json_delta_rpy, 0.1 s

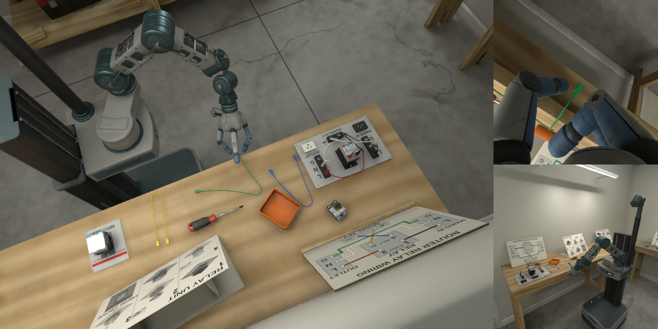R 437 -193 835, -16 -60 -78, 97 -26 0, 33, tips 0 -26 157, -24 0 98, 0 26 157, -126 0 136. Base. Camera 346 -740 1996, 8 38 -92, 92 -38 -7

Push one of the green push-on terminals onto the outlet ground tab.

{"arm": {"position": {"x": 0.0, "y": -3.0, "z": -2.3}, "rotation": {"roll": -0.2, "pitch": -0.1, "yaw": 0.3}}}
